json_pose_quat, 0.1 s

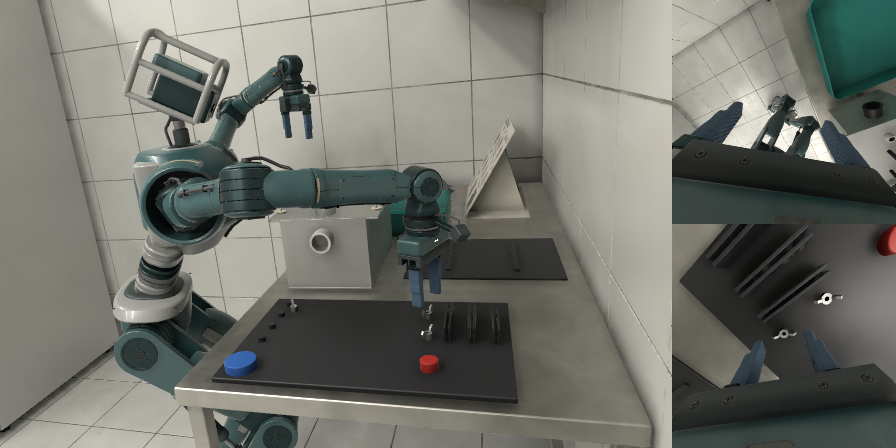R 497 -443 60, 0 0 -100, -71 -70 0, 55. L 327 330 302, 0 0 -100, 49 -87 0, 110. Base. Camera 261 -1308 464, 9 96 -27, 99 -12 -10
{"right": {"position": [0.497, -0.443, 0.060], "rotation": [0.003, 0.922, -0.387, 0.000], "gripper": 0.055}, "left": {"position": [0.327, 0.330, 0.302], "rotation": [0.002, 0.967, 0.255, -0.001], "gripper": 0.110}, "base": [0.000, 0.000, 0.000]}

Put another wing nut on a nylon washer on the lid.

{"right": {"position": [0.497, -0.442, 0.039], "rotation": [0.003, 0.922, -0.387, 0.001]}}
